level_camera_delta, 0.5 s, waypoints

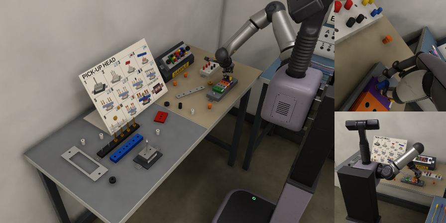R 313 925 1370, 0 100 0, 61 0 80, 0, tips 7 33 104, 22 46 105, 5 38 53, -8 37 47. Base. Camera 1833, 0 65 76, 100 0 0

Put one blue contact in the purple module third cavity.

R500499500500500500509t503490500i497511500m500499505r500498503 B500500500
